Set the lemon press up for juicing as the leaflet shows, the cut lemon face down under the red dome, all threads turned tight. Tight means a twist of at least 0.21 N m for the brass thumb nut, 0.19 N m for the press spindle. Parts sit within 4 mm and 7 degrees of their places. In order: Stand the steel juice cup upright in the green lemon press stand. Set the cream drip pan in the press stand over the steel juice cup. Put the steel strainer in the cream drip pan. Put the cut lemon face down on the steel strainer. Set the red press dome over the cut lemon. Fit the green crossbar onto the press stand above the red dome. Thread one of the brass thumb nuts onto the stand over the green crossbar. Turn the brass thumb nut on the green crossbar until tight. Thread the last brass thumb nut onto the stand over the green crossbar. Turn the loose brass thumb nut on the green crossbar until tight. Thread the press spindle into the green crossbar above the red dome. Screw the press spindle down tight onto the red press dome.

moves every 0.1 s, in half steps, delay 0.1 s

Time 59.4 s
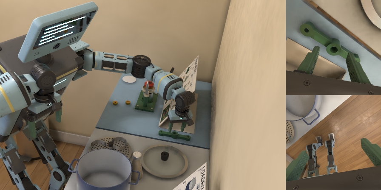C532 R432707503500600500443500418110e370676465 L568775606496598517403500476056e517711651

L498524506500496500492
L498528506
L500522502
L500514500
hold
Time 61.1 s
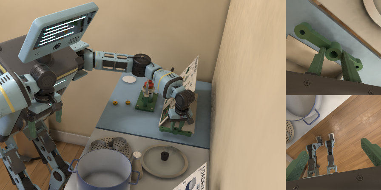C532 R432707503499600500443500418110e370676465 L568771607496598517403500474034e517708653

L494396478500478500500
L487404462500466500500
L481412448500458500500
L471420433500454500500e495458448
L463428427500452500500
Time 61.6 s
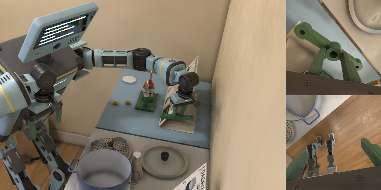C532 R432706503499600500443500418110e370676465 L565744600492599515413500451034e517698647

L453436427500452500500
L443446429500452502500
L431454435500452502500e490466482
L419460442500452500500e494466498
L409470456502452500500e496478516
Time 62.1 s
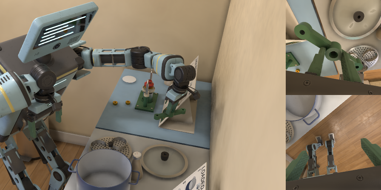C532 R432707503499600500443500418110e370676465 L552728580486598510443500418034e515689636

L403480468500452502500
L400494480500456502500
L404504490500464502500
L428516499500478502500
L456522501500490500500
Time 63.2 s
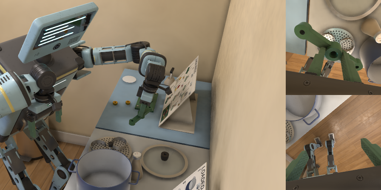C532 R432707503500600500443500418110e370676465 L520728572483599503485500401034e515688645

B498510511
L500498504 B497515516
B496520521
B495524526
B494527530
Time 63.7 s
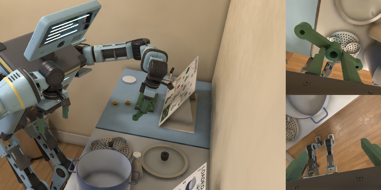C532 R439707511500600500447500415110e379676470 L524728584483599502490500401034e515688657

B493530533
B492533536
B492535538
B492536539
B492536539
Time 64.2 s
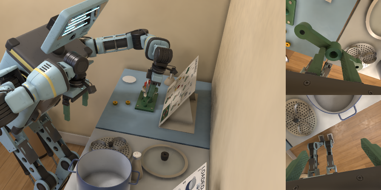C532 R456707535500600500459500409110e402676487 L531728619483599500503500400034e513688690

B492536539
B492535538
B493533535
B494530533
B494527530
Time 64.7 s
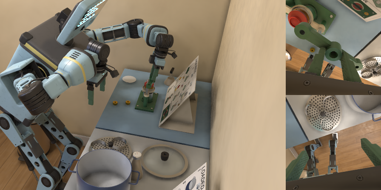C532 R472706565499600500472499404110e425676509 L534728659483599497517500401034e506688727

B495524526
B496519520
B497514515
B498510511
hold
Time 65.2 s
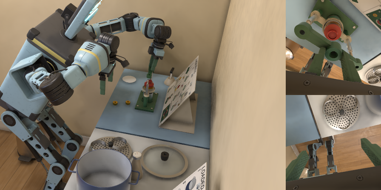C532 R480706585500600499481499402110e438676525 L533728684483599496526500403034e499688749

hold
hold
hold
hold
hold
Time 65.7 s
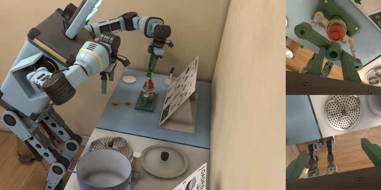C532 R480707586500600500482500402110e439676526 L533728686483599496527500404034e498688750

hold
hold
L498506494
L498514492
L500518494
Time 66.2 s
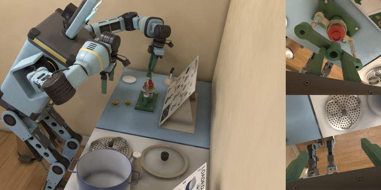C532 R480707587500600500482500402110e439676526 L532728686484599496527500404034e498688750

L500520496
L500520498
L500516500
hold
hold
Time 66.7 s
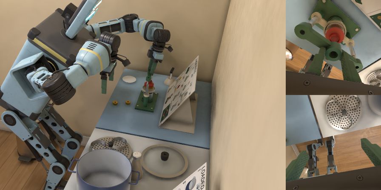C532 R480707587500600500482500402110e439676526 L532734685483599496527500404034e499691750

hold
L500510500
L500522500
L500524502
L500518502
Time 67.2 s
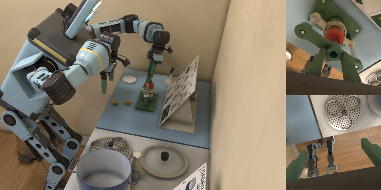C532 R480707587500600500482500402110e439676526 L532737684483599496527500404034e499692751

L500510500500500500500
hold
hold
L500498500
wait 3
L500500500500500500514
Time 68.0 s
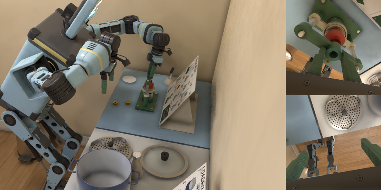C532 R480707587500600500482500402110e439676526 L532739685483598496526500404034e499693751

hold
hold
hold
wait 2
L498484498
L490472496
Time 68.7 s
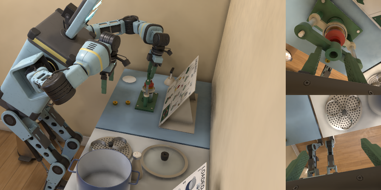C532 R480707587500600500482500402110e439676526 L532739685483598496526500404048e499693751

L466482489500500498500
L440504483502500494500
L426530479502500492500
L422550479502500490500
L428566479502500490500e500514508
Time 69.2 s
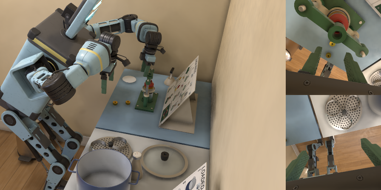C532 R480706587500600500482500402110e439676526 L521738681487599496526500404048e498692753

L438576481502500490500e502518500
L452586485504500490500e506526496
L464594489504500490500
L478596494502500492500
L490594498500500496500
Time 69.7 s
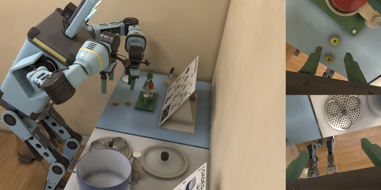C532 R480706587500600500482500402110e439676526 L506760676498600500526500404048e499699753

L498574500
L500552500
L500526500
hold
L500500500
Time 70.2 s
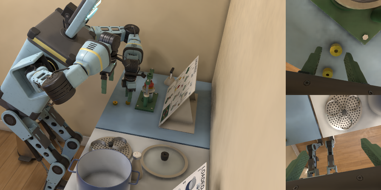C532 R480707587500600500482500402110e439676526 L505778676499600500526500404048e500709752

hold
L500502498
L502512494e504502492
L502524490e506506486
L502528490
L502526496500500498500
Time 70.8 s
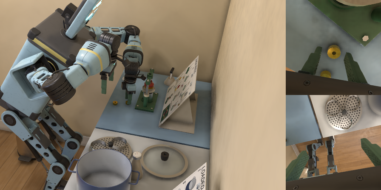C532 R480707587500600500482500402110e439676526 L505781674499600500526500403048e501710750

L500518500
hold
hold
L500498500500500500475
hold
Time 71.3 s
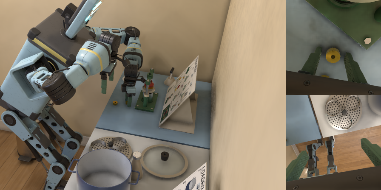C532 R480706587500600500482500402110e439676526 L505784674500600500526500403048e501712749

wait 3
L500500500500500500494
hold
hold
L500476500500498500500
L502448502500492500500
L506420504500474500500
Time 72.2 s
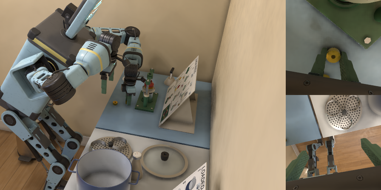C532 R480707587500600500482500402110e439676526 L505782674500600500527500404027e501711749

L512404510500456502500e494448514
L518398516502442502500e492442516
L526398522502436500500e488450520
L533402529500434500500e484454526
L541406537500434500500e479456528
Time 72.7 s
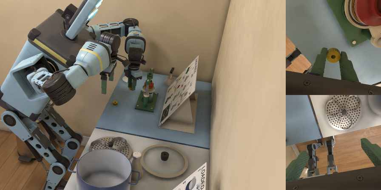C532 R480707587499600500482500402110e439677527 L509757678500600500564500423027e499698754

L547416543502434500500e479462528
L553422547502434500500e482464520
L559430553502434500500
L565438557500436500500
L567456559500446500500
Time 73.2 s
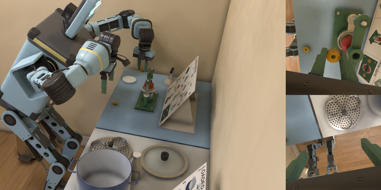C532 R480706587500600500482500402110e439676526 L522734690500600500597500476027e493688761

L563474555500458500500
L545502539502476500500
L524522520502492498500
L508520506
L502508502500500500500
